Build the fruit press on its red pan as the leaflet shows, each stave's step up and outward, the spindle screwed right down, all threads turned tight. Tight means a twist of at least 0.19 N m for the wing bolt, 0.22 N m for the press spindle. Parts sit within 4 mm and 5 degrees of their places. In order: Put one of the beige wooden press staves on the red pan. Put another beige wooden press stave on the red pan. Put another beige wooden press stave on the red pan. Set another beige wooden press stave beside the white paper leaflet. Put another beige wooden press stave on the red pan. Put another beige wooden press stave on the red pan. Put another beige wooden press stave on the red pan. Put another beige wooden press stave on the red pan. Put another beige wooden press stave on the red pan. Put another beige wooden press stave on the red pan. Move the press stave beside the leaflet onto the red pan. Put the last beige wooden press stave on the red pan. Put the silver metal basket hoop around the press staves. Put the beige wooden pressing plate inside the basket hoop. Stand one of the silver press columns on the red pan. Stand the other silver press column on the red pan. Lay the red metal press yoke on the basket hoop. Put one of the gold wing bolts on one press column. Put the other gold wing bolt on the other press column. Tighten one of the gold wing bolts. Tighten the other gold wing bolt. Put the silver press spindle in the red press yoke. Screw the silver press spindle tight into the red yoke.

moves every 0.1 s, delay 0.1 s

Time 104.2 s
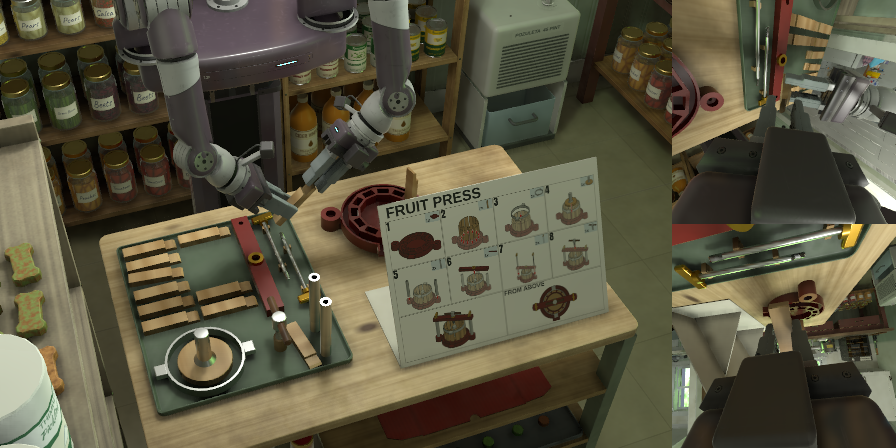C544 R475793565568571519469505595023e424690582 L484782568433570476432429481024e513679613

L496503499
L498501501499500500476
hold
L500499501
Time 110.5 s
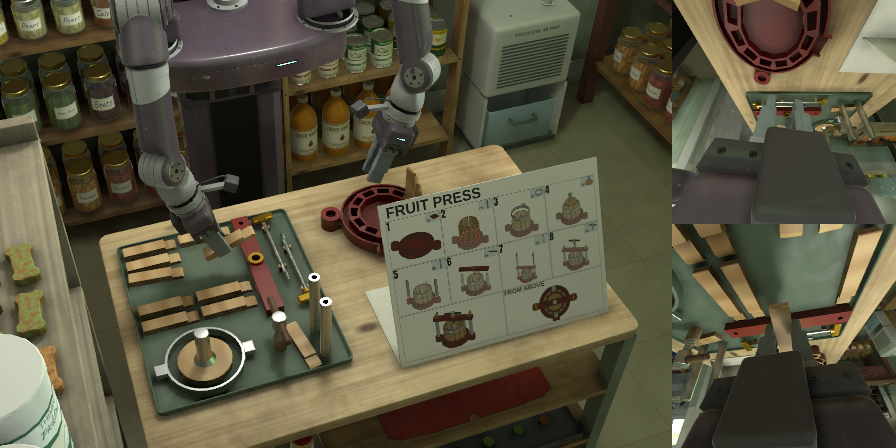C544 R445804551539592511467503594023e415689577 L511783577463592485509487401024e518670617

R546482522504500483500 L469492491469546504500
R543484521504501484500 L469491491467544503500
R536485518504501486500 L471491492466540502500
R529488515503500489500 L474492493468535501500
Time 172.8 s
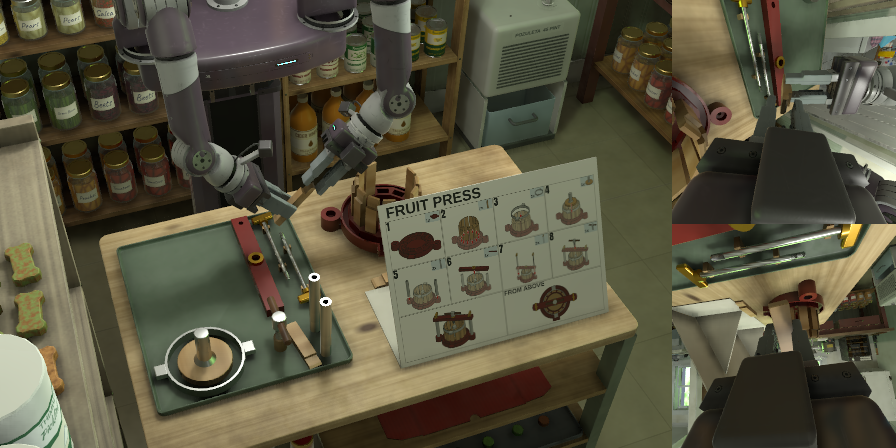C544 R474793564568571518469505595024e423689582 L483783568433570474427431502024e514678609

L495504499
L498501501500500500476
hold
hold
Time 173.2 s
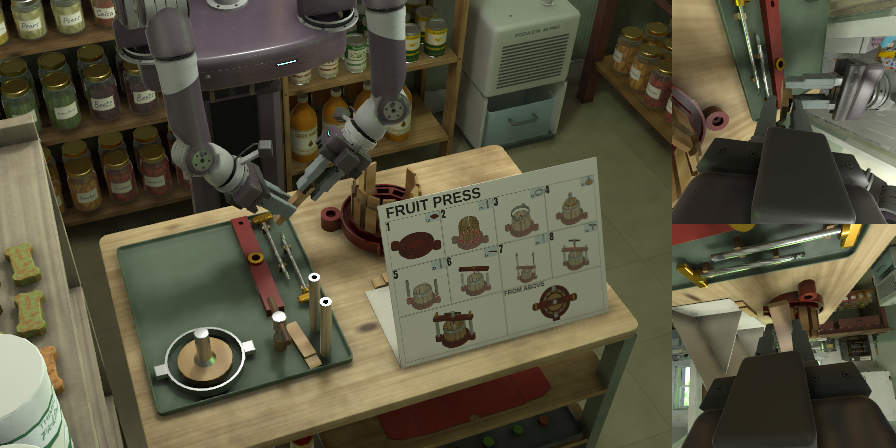C544 R474793564568571518469505595024e423689582 L481784567433570474427431502009e513680607

hold
R499499501501499500512
L499499501499501500500
R500499501500500500500
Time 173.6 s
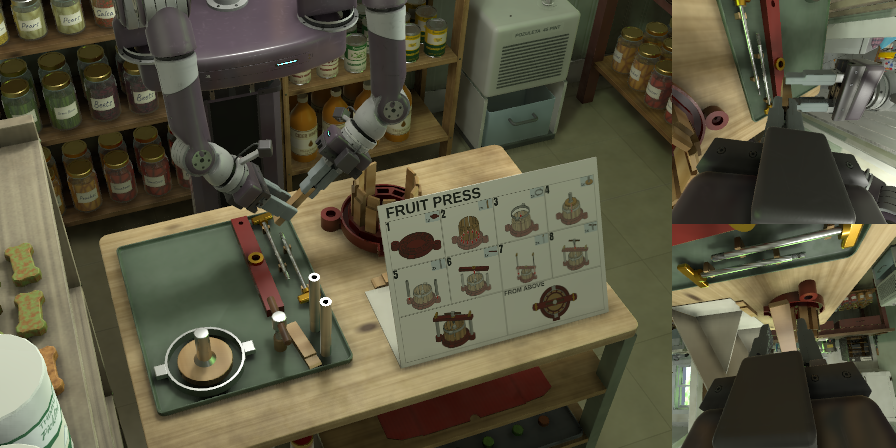C544 R474793564569570518469505595036e423689583 L481784567433570474427431502007e513680607

L500499501
R499499501
R496496501
R494493500 L500498502
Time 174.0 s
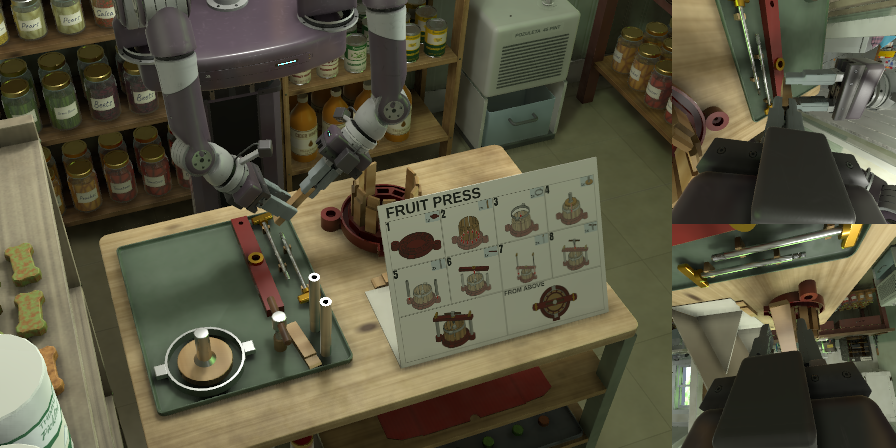C544 R474793564569571518470505595036e423689583 L482784567433570474427431503007e513680607

R492490498 L504494504499502498500
R492490497500500501496 L509489507497505495500
R497493497499500502500 L517482514492513488500
R504498497499500503500 L526476521488522481500
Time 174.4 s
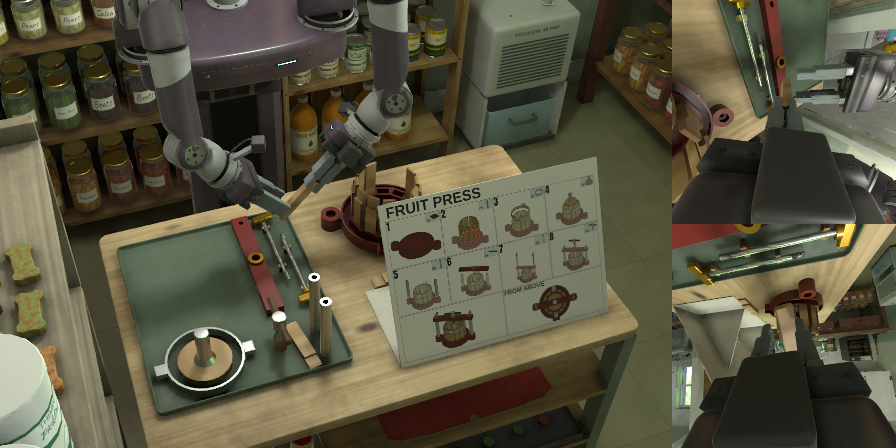C544 R471789563568571518470505595032e421686583 L484781569436572475424435509007e513678609

R512503496498500504500 L533473528486530475500
R518508495497500505500 L538473531486537471500
R526512493497500507500 L541476533488541470500
R532514490496501509500 L541480533491543471500
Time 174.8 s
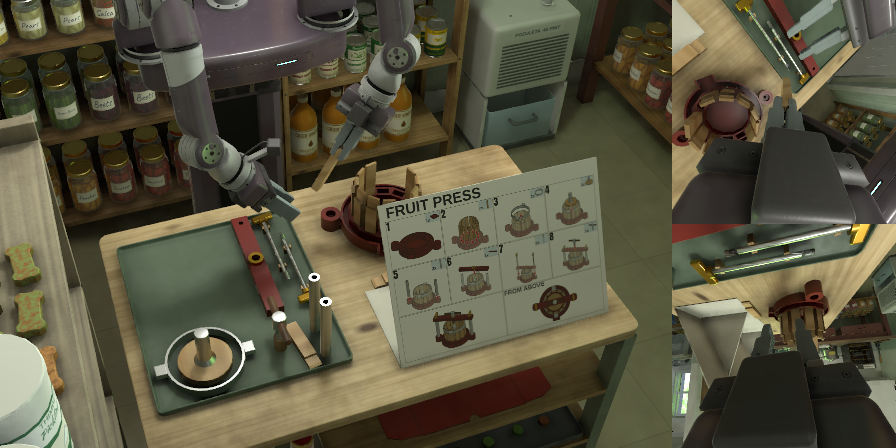C544 R477791561563576516469506595032e425686583 L499770580456588483422472557007e511663622

R536517489495501510500 L541485533495544473500
R538518489495501511500 L541488532498545475500
R539518488495501511500 L536493528501540479500
R540517488494501511500 L529499523502533483500
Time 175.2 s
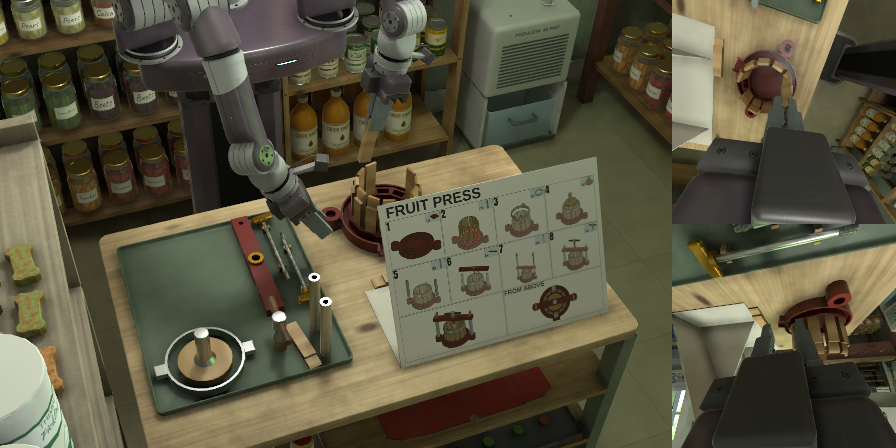C544 R493799556550586511469506595032e438692583 L516764594484599495467500595007e508654634

R540517488494501511500 L519508516503523487500
R539517487494501511500 L512518511502515492500
R538517488495501510500 L505530506501508496500
R535515489495501509500 L500539503500503498500
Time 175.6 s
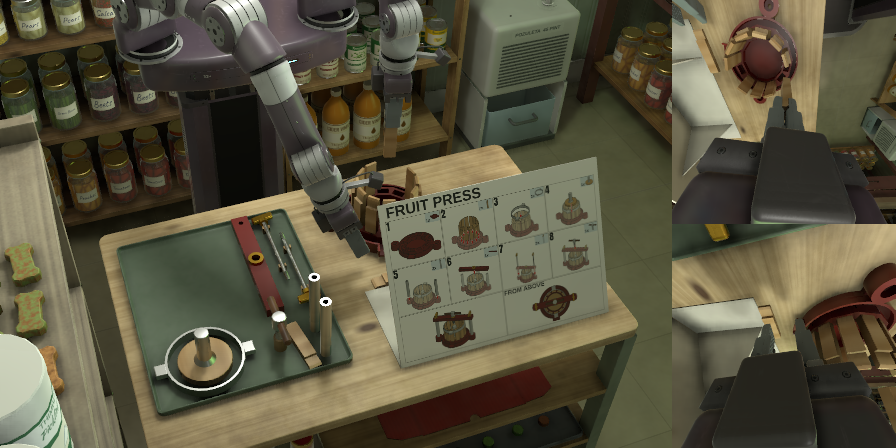C544 R510807550535594504468508594032e453702584 L524770599499600500497500600007e508654635

R530513490495501508500 L496540501e512523470
R523510492496501506500 L494535501e510522473
R515507495497500504500 L492526502e505517480
R508504497498500502500 L492517502e502512486
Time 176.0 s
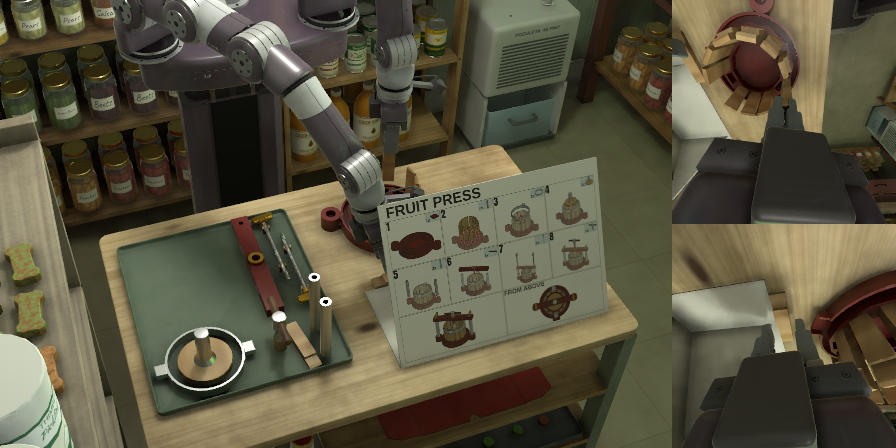C544 R522813546524597499468509594032e462718586 L523786600500600500499500600007e513663623

R504501499 L494507502
R500500501499500500500
hold
hold
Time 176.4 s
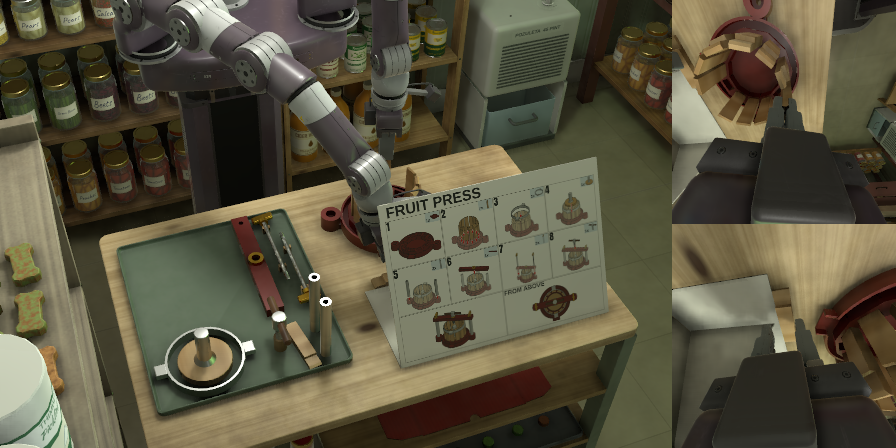C544 R523814546523597497468510594032e463724587 L522790600500600500499500600007e513666620

hold
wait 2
R498498500
R497498500 L498499500
hold
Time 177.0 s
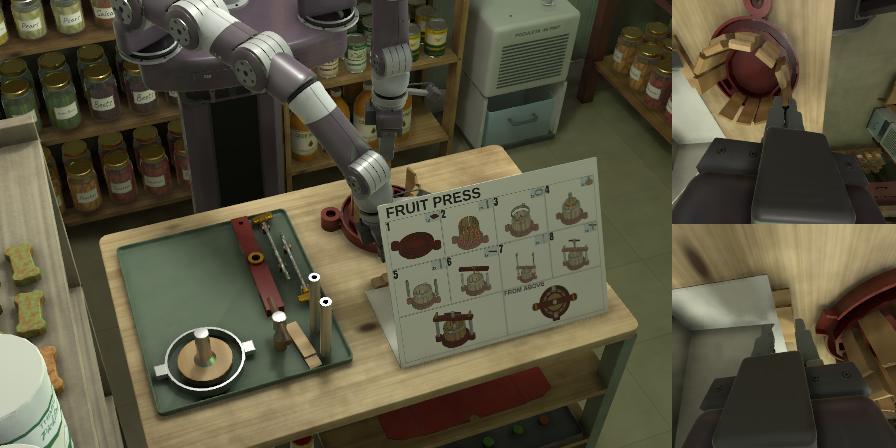C544 R523813545523597497468510594032e463724587 L522790600500600500498500600007e513666620

hold
hold
R499505501 L499503500
R499511502 L499508499501499500500
R499515502500501500500 L499511499
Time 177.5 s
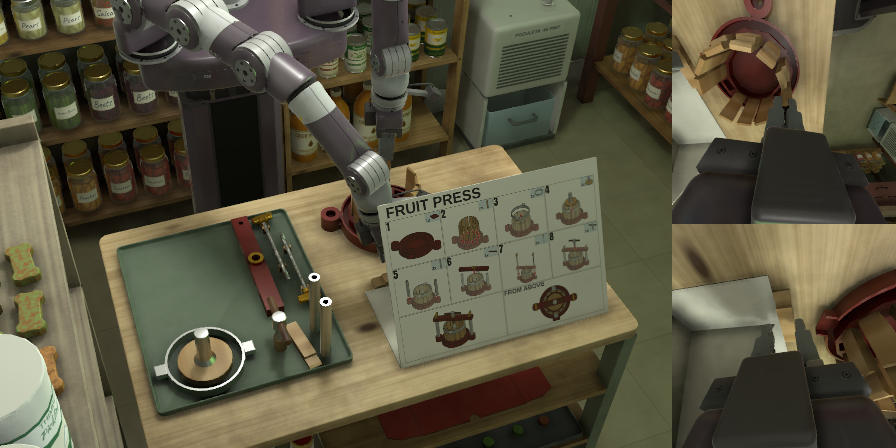C544 R523814545523597497468510594032e463724587 L522790600500600500498500600007e513666619

R501514501 L499511500
R501513501 L499511501
R501510501 L499511501
R500505501 L499507501
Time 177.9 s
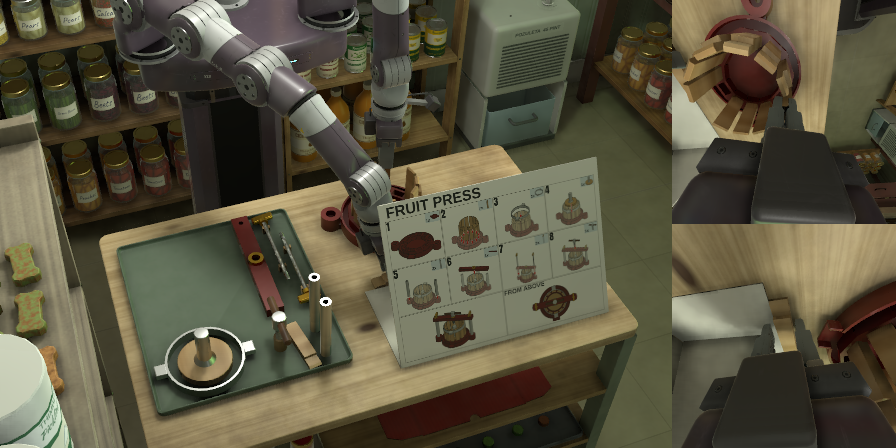C544 R524821546523597497469510594032e463733587 L522795599500600501498499600007e515671616

R499501500500500500468 L498502501500500500513
hold
R498499501
hold
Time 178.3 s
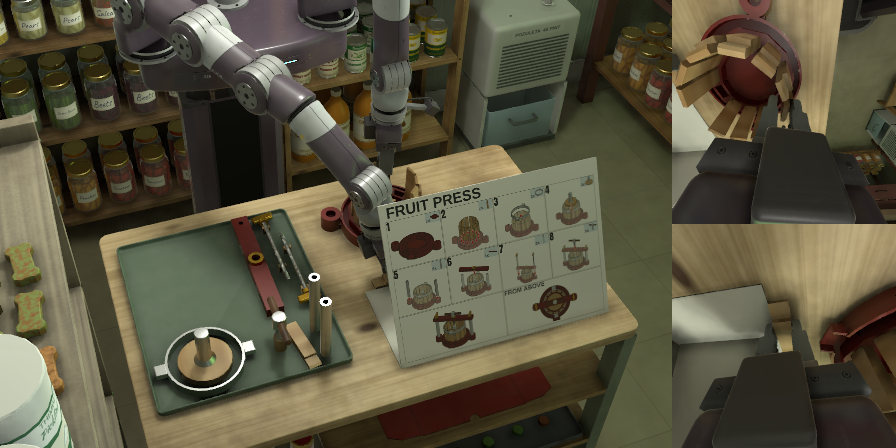C544 R524822546523597497469510594023e462737588 L522798599500600501498499600020e515673614

R498498501 L499498501
R498492502 L499495501
R498483502 L499490500
R498470502500498499500 L498484500
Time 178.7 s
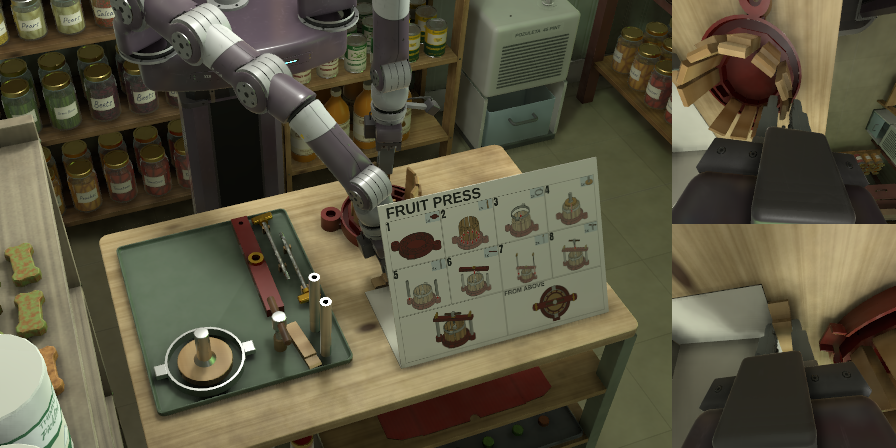C544 R524821546523597497469510594023e463735588 L522797599500600501498499600020e515672615

R495460502499495499500 L498480500499498500504
R489456505497484498500 L495481497499494502500
R482457508494471497500 L492484494499490504500
R476461510491459495500 L488489491499485506500
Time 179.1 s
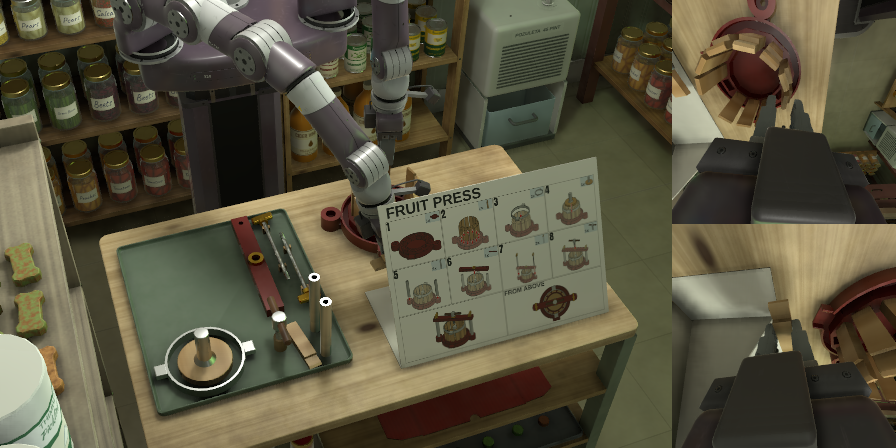C544 R523807546525597497459513590023e462715587 L521790599499600500494500600024e513666619

R472464512489451494500 L485493488498479508500
R471469513487449493500 L481493484499473510500
R471474513485449492500 L478492481499469512500
R471478513483449491500 L476491480500467514500
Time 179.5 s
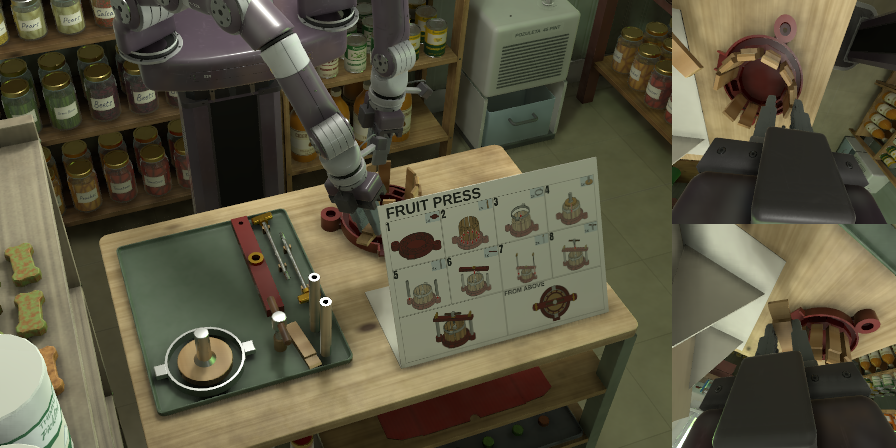C544 R512792551534594501415530543023e454693588 L515786594488599496465499594024e512665620

R471482513482449491500 L476491479502466516500
R471486513481449491500 L476491479504466517500
R471489513479450490500 L476491479505466517500
R471493513478451488500 L476490479507467518500
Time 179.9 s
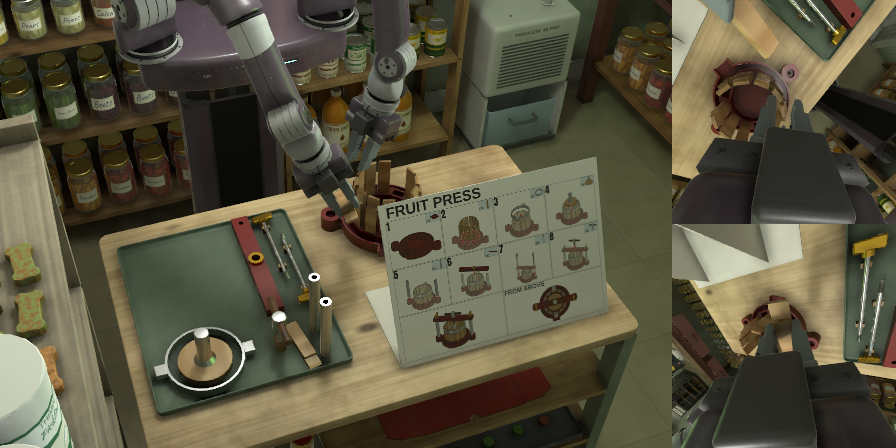C544 R500784556544590506416543466023e443682590 L505783585470595489426484566024e512666619

R472497513477452488500 L477490480508468519500
R472501513475453487500 L478490480509470518500
R472504513474454487500 L479491482510472518500
R474508511475458488500 L481492485509477516500
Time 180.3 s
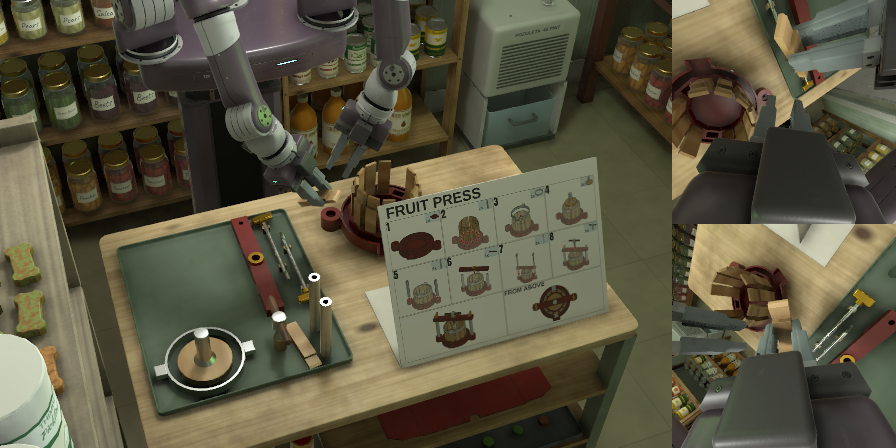C544 R489783561554584511470531410023e432681593 L495779576453587482412457523024e512668617

R478512510478464489500 L485494488508482513500
R484511508483473491500 L490496492506487509500
R489507506488483494500 L494497495504492506500
R494502503494492497500 L497497498501496503500
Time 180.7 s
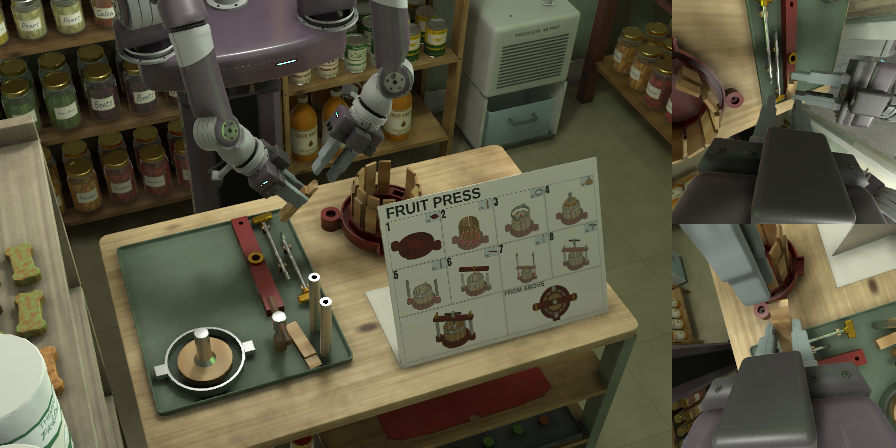C544 R479787565560578515523501403023e425686594 L489776570443579478420441493024e512670614

R498500502
hold
L500500501500500500500
hold
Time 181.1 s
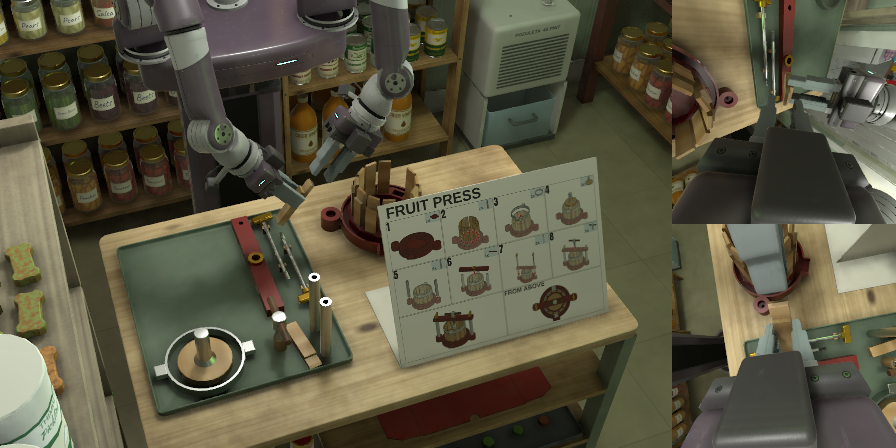C544 R478788566561577515530495405023e424687595 L488776570442578477422439489024e512670614

hold
hold
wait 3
R500500501 L500499502
hold
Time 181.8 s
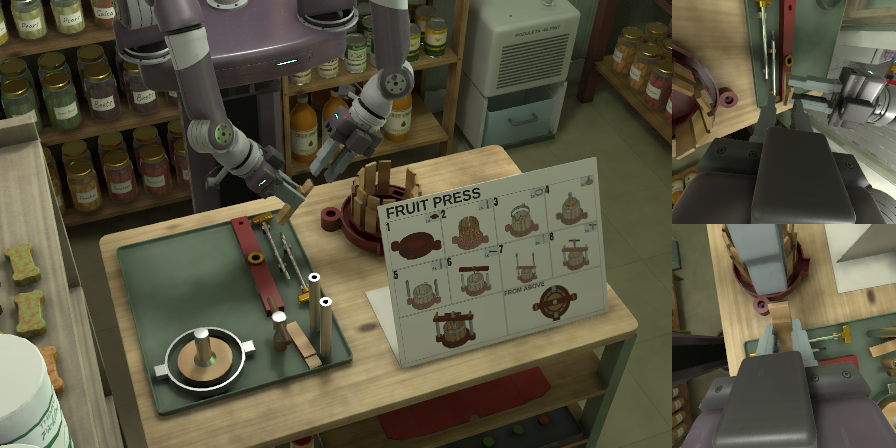C544 R478788566561577515530495405023e424687595 L488776569442578477422439489024e512670614

R500499501
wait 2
L495503500
L491508499
L487512498500501501500
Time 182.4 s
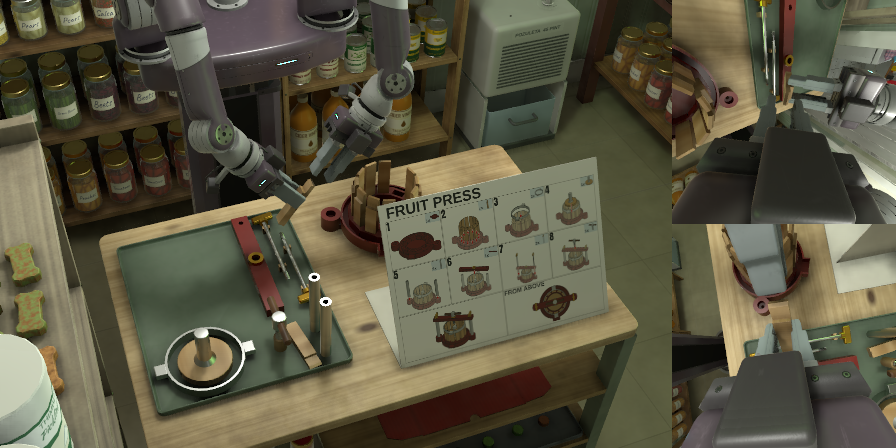C544 R478788566561577515530495405023e424687595 L488776570442578477422439489024e511670614

R500499501500499500500 L485513497
L487511497
L491509499499500500500
R499499501 L495505500
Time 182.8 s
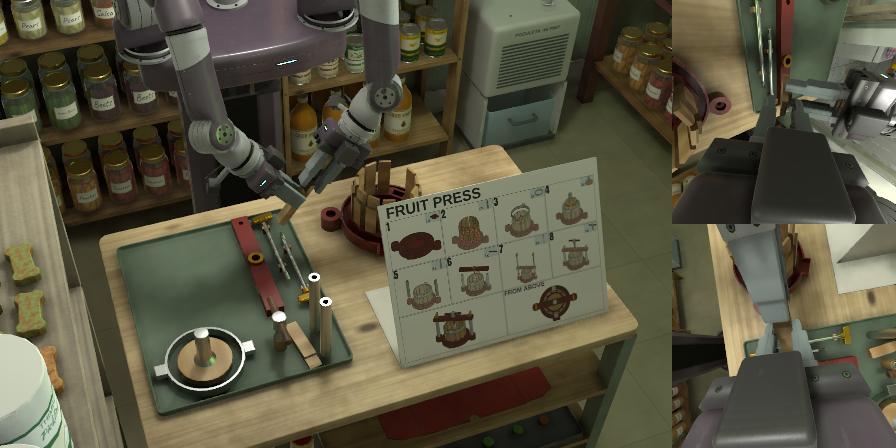C544 R478788566561578516531495405023e424687594 L482782568441578478422438490024e509675610

L498501501500500500476
hold
hold
hold
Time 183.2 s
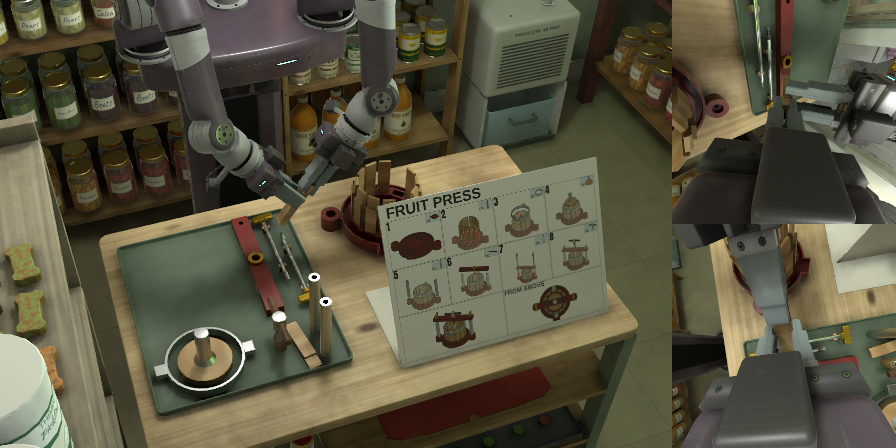C544 R478788566561578515530495405023e424687595 L481783568441577477422438490007e508676609

R500499501500500500513
hold
hold
L500499501
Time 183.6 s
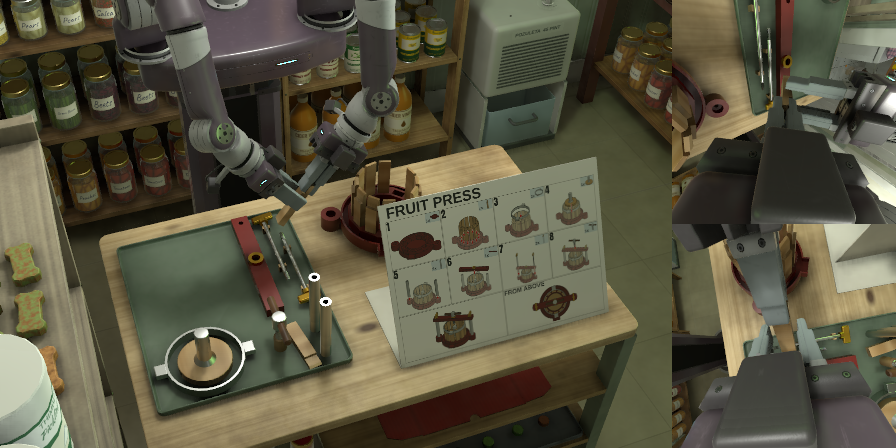C544 R478788566561578515530495405036e424687595 L481783568441577477422438490007e509676609

R498498501
R495494500
R492490499500500500496 L500498501500499500500
R490489496500502501500 L505494502502497500500
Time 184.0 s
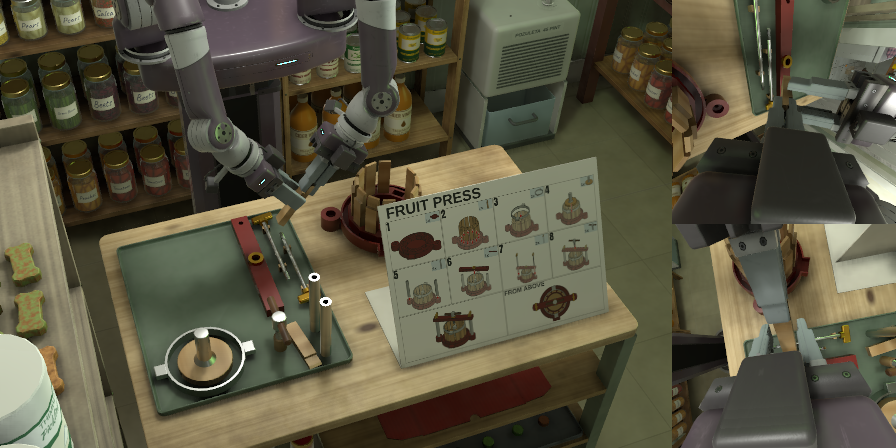C544 R478787566561578515530495405036e423686595 L481783568441577477422438490007e509676609

R490492493501505502500 L511488503506493499500
R494501486502512504500 L521481504515482497500
R498511478502520507500 L531476504523471496500
R500520468502530509500 L538475504528462494500
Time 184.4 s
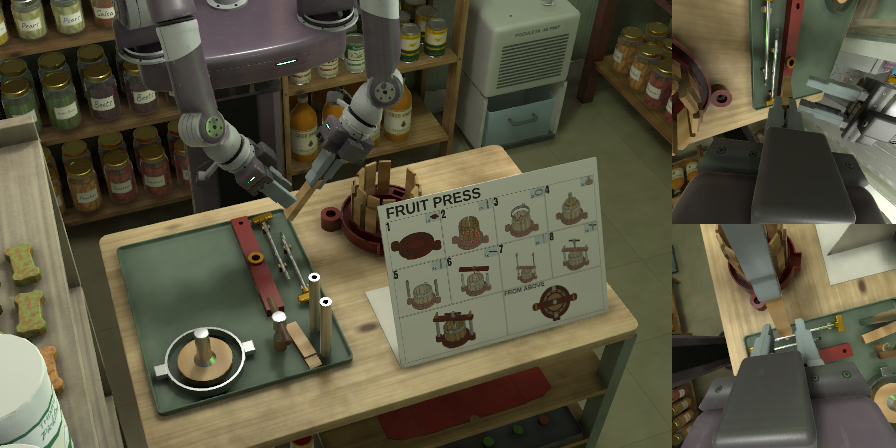C544 R474785562560579511521497402032e422684595 L486779569445581478424441473007e509671612

R500527460502538509500 L542478504529457493500
R500531454501545507500 L543481504527454491500
R500532452499548504500 L543484504525452490500
R500531451497548500500 L543488504521451489500
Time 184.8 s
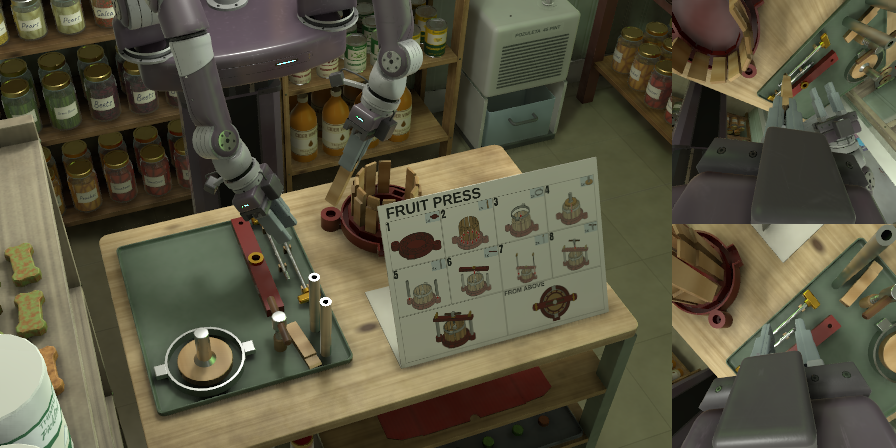C544 R474796545549586485470501405032e427689591 L503770570465593486455470416007e510662619

R499529453495547496500 L543492505518451487500
R499526458494542494500 L540496505514454487500
R499521465493535492500 L536499504511458487500
R499514475494526493500 L526501504507468490500
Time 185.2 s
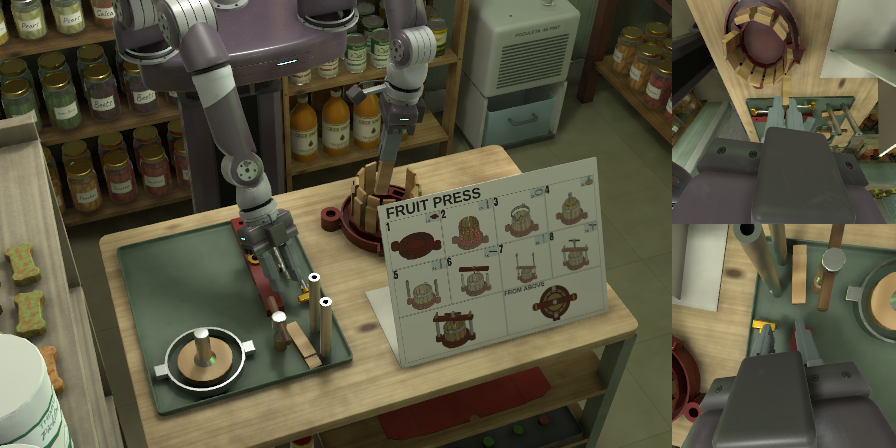C544 R474809525531583454418500443032e432707591 L522766571488599495520497402007e511661621

R499508485495517495500 L516501502504479492500
R500503494 L507501502502490496500
R499500499498502499500
hold
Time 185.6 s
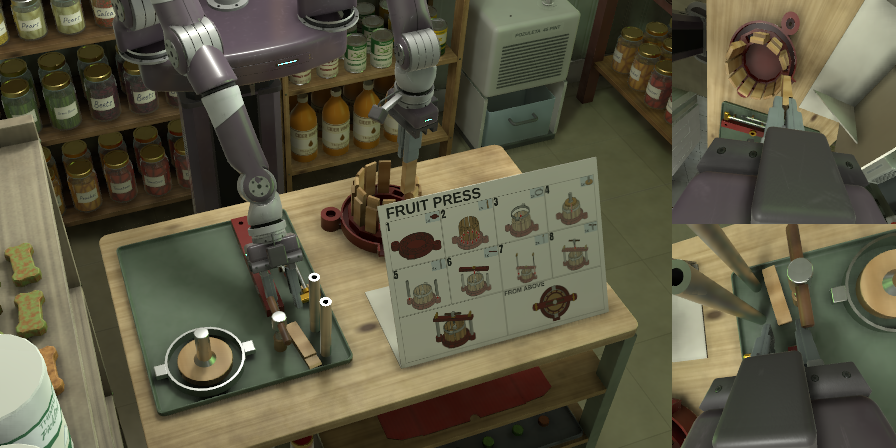C544 R474813518523578442406503467032e432720594 L530767572500600500552500414007e511662619

hold
hold
hold
hold
R501504498
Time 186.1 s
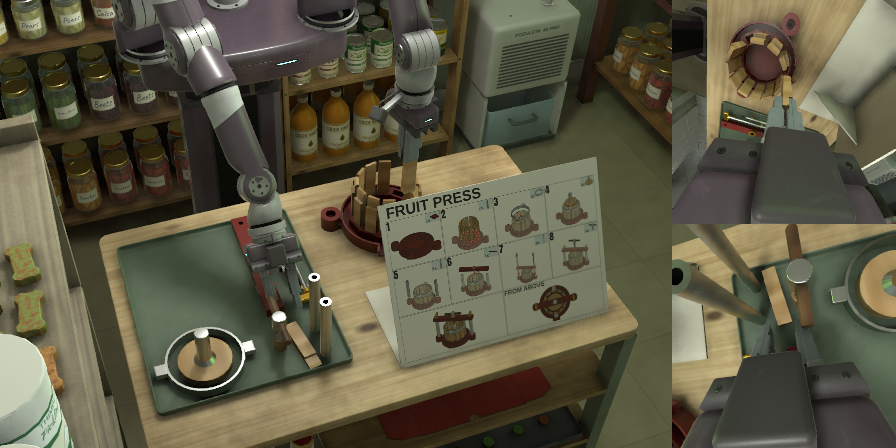C544 R474813518523577441406503467032e432721595 L530767572500600500552500414007e512662619

R503508495
R503510494500501500500
R503509494
R503507494500502500500
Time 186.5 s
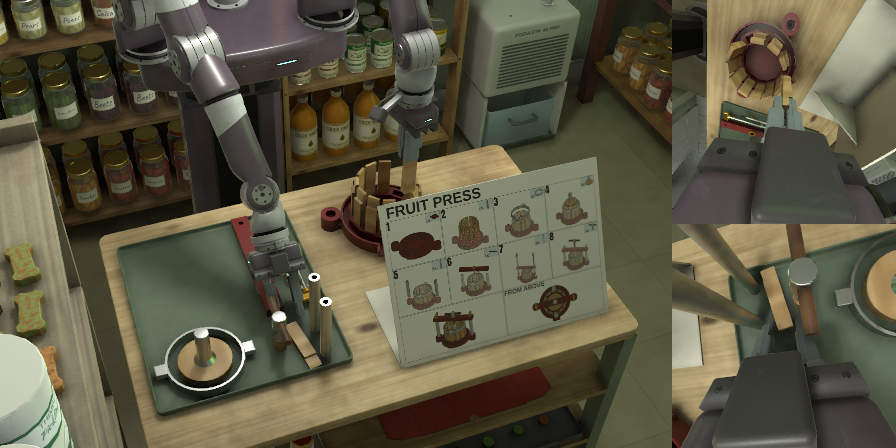C544 R475817515523578441405503468032e433724593 L530767572500600500552500414007e512662619

R502505495500503500500
R501504497500503500500
R501503498500503500500
R501501498
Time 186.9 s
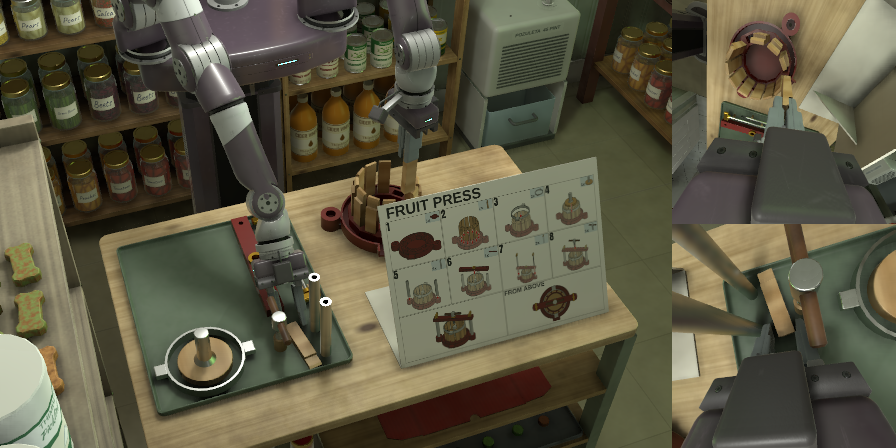C544 R476820513520578441404503472032e435727590 L530767572500600500552500414007e512662619

R500499500500500500468
hold
R499499501
hold
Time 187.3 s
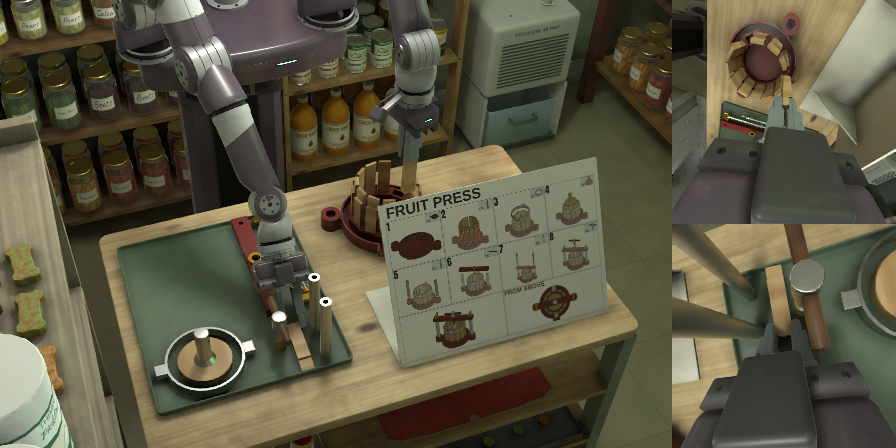C544 R477820512520578441404503472023e436727590 L530767572500600500552500414007e512662619

R499498502
R499494505 L498503499
R498488509 L496509498
R496483514501500500500 L496516499
R495480517502501500500 L498521501
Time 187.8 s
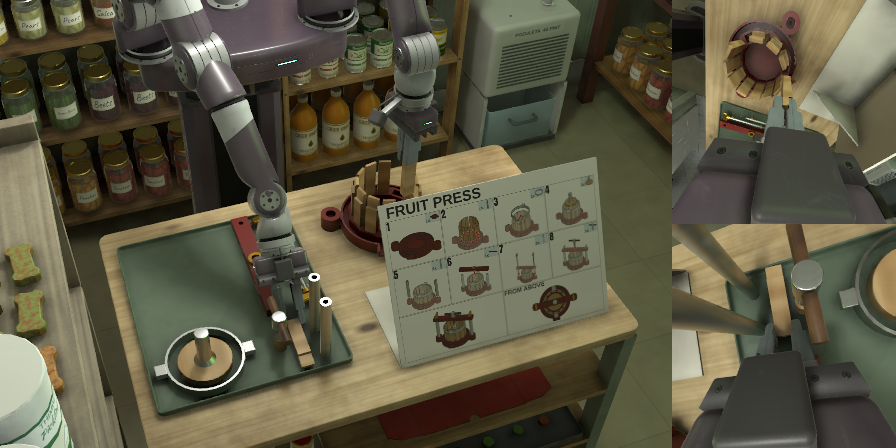C544 R477818514520578440404503472023e435725591 L529769571500600500552500414007e512663618

R495475520504500501500e498468507 L499525501e503509493
R493471523506500502500 L499527501e505517487
R491470525507499502500 L499529501e505519485
R489471526507497502500e500473500 L499527501e505517485
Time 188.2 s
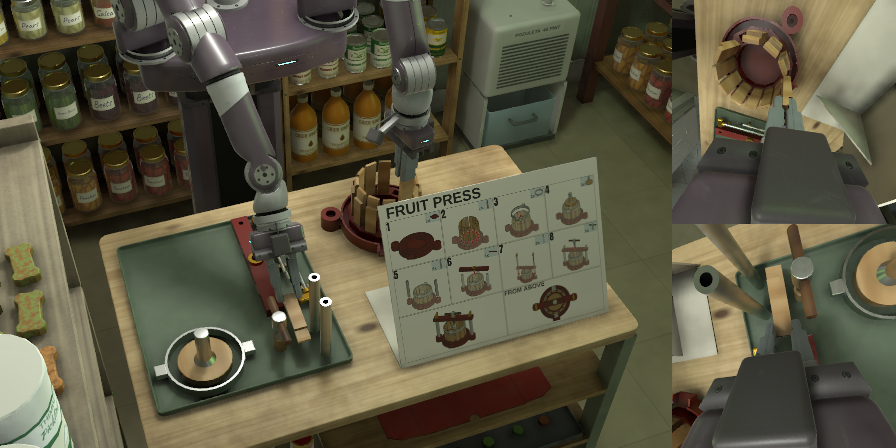C544 R475808522519581444404504473023e434712595 L529780571499600500552501414007e513669613

R482474526506493502500e491456503 L499522501e503509493
R474479526504487501500 L499515501
R466486524502482500500 L499507502
R461493518500478500500 L499501501500500499500
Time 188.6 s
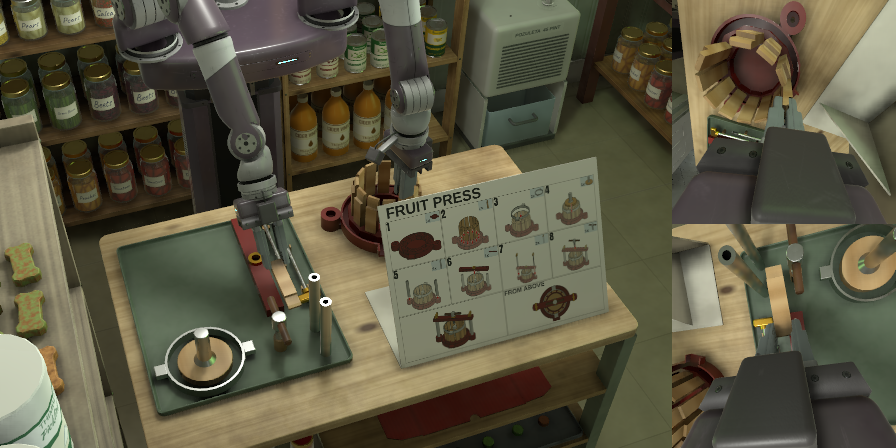C544 R468797532523585453407504462023e429694598 L529790571499600500552500414007e515675608

R458500510499475499500
R457507503499474497500
R456511499498474497500
R457512498498474497500e467511474 Le500500501
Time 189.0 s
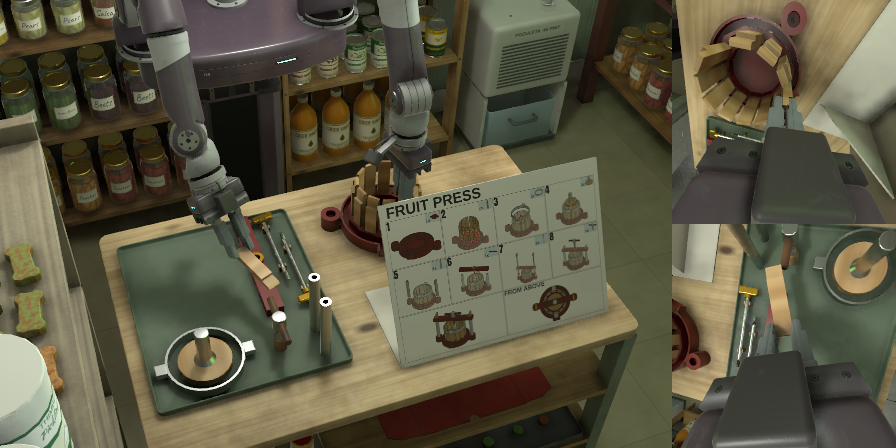C544 R451796537540584463426505433023e416690597 L529790571500600500552500414007e515676608

R459513496498475497500e467515472
R461515494498476497500e468520471
R464516492497477497500
R466518491497478497500
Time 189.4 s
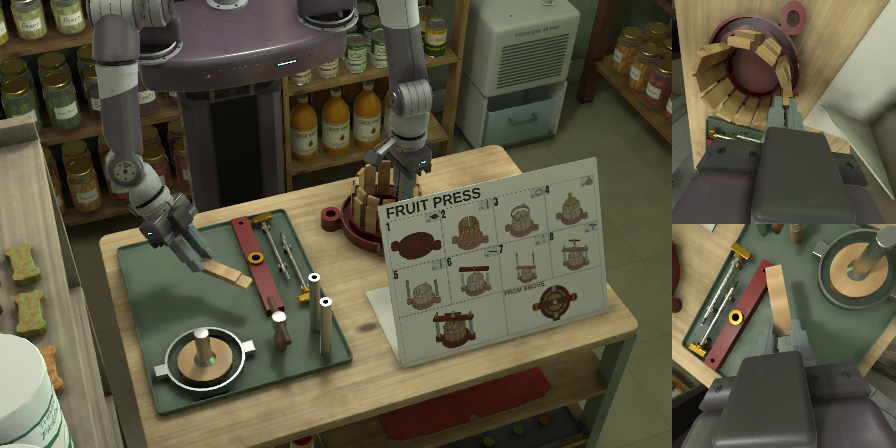C544 R433802535555581479457506410023e401697586 L529790571500600500552500414007e515676608

R471520492498481498500
R476520493499485499500
R486519496499491499500
R494519499499496500500
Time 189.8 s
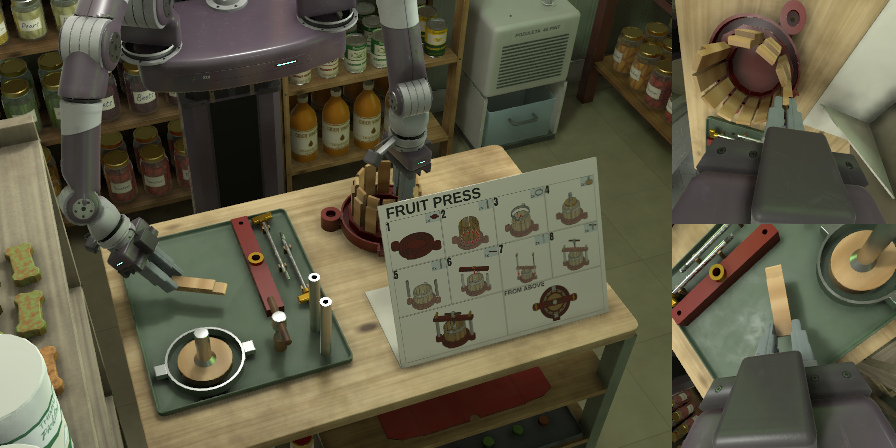C544 R420811532563578494485505401023e391710577 L529790571500600500552500414007e515676608

R498517500
R500514501
R500508501
R500502500499500500513
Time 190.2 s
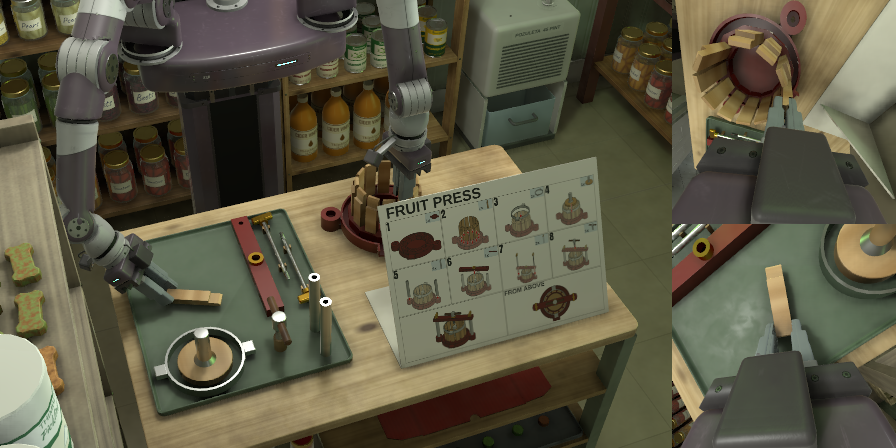C544 R418819531563578496489504401023e389718575 L529790571500600500552500414007e515676609

hold
hold
hold
R501498502
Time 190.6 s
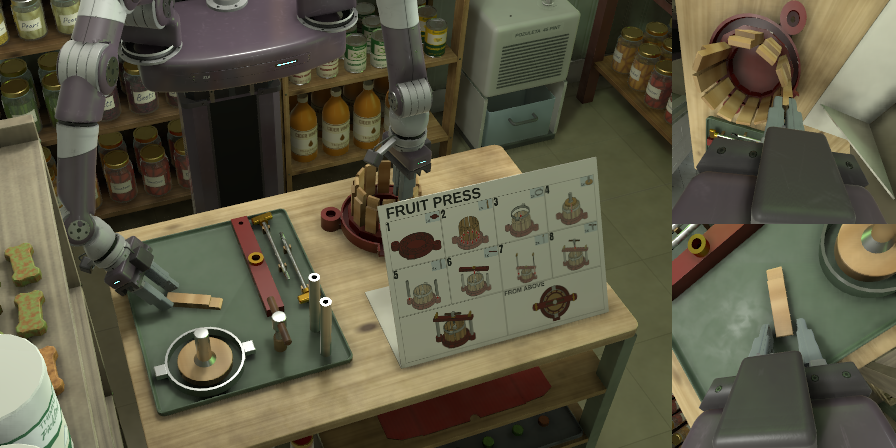C544 R418820531563578496489503401036e389719575 L529790571500600500552500414007e515676608

R501493502
R501488501500500501496
R502487501500500505500
R504491502501500510500
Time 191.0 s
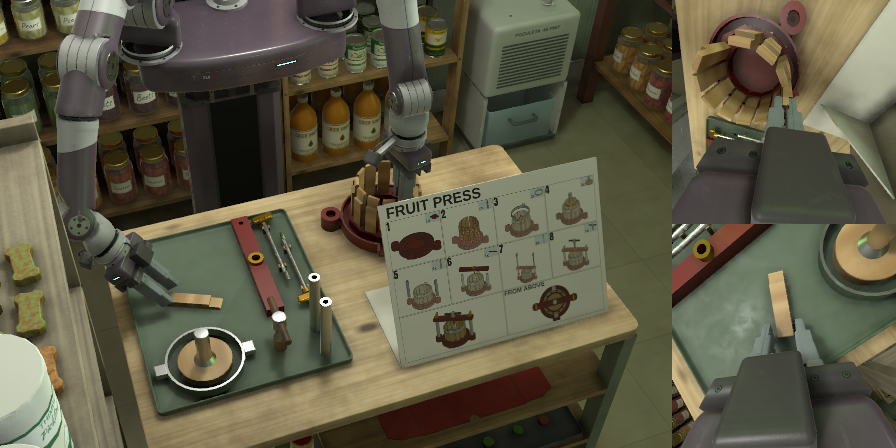C544 R418817531562579495489503401032e390716575 L529790571500600500552500414007e515676608

R507495502502499519500
R510497501502499528500
R511496500502499533500
R512494500502499533500
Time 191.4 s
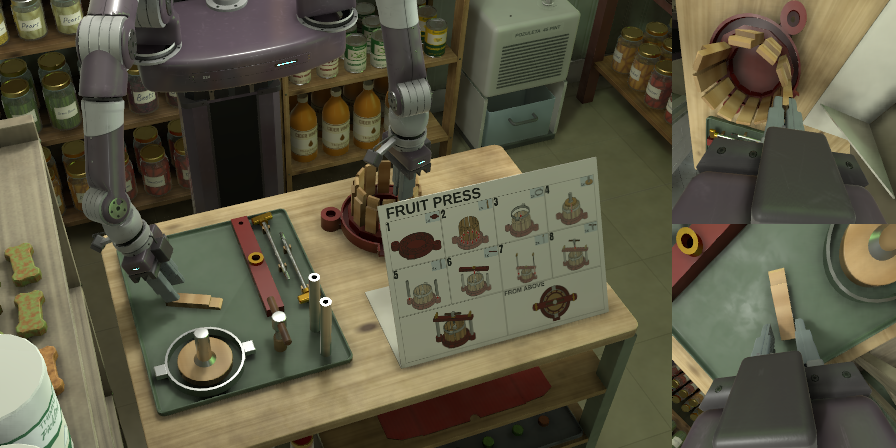C544 R422815531534594498489502401032e399706575 L529790571500600500552500414007e515676608

R509494499501500526500
R505496499500500518500
R502498500500500509500
R500499501500500503500
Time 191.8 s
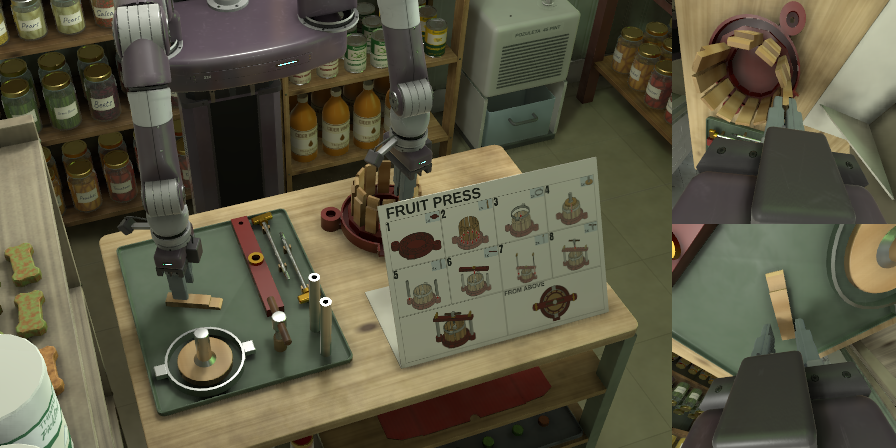C544 R425813530501600500489500401032e414701574 L529790571500600500552500414007e515676608

hold
hold
hold
hold
R500505501500499500500 L500503502500500501500
